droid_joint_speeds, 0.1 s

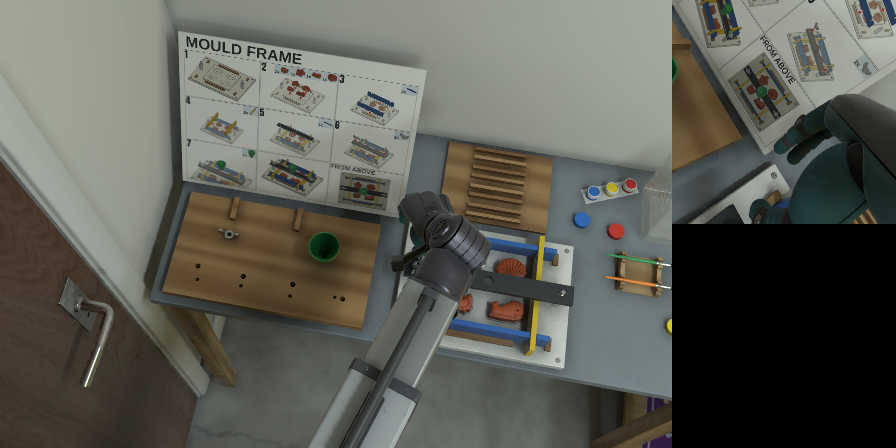R joints 18 82 123 30 -57 -55, 710 -121 71, 0 0 -100, 90 44 0, 46, tips 20 19 121, 24 80 123, 7 80 122, -9 32 79, -18 32 70. Torso joints 672. Base. Camera 165 -93 1318, 40 8 -92, 18 -98 -1

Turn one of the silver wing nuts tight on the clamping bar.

[0.12, 0.00, -0.016, 0.18, -0.27, -0.42, 0.50, -0.013, -0.002, 0.006, 0.000, 0.000, 0.000, 0.000, 0.000, 0.000, 0.000, 0.000, 0.000, 0.000, 0.000, 0.000, 0.000, 0.000, 0.000, 0.00]
